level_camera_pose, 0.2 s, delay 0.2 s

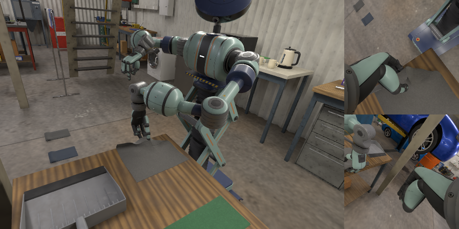R -196 323 994, -11 99 -13, -64 -17 -75, 0, tips 21 44 80, 18 48 125, 6 44 74, -10 40 66. L -71 500 713, 37 74 -55, 43 -67 -61, 28, tips 15 -25 124, 24 -69 125, 6 -69 125, -10 -40 66. Camera 1379, 4 46 89, 100 -9 0
R451581498489599487436483425000t500500500i500500500m500500500r500500500 L482625428537574445543433439028t500500500i500500500m500500500r500500500

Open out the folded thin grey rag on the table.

Rt501500500 L478625435537574445543433439028m500499500
